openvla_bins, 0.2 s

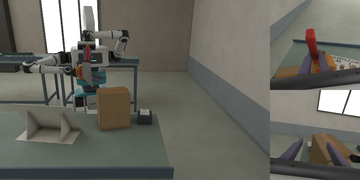R -284 -88 1693, 97 25 6, -3 34 -94, 88. L -332 -214 1480, 19 81 -56, -96 2 -29, 22. Base. Camera 1592, 1 -94 -34

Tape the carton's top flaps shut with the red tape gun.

128 128 128 128 128 128 176 126 152 137 129 128 125 0 128 128 128
